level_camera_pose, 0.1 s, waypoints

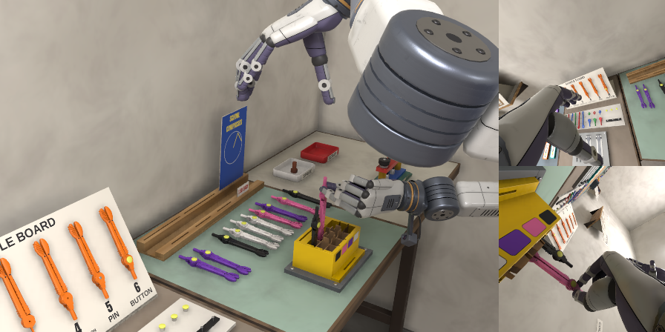R 174 467 1002, -87 -14 47, -47 -1 -88, 0, tips 16 36 124, 16 56 127, 6 45 63, -10 43 57, -21 41 52. L 61 211 769, 0 100 0, 98 0 -18, 96, tips 15 12 123, 21 -106 124, 4 -106 125, -13 -107 122, -28 -104 102. Base. Camera 643, 1 39 92, 100 -4 0
R544617500413486547453499412000t500500500i500500500m500500500r500500500l500500500 L515553442500600500598500482096t500500500i500500500m500500500r500500500l500500500 B500500500

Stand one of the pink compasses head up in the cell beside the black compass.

R544627500413485547453499412001t501509497i501491497m500499501l500499500
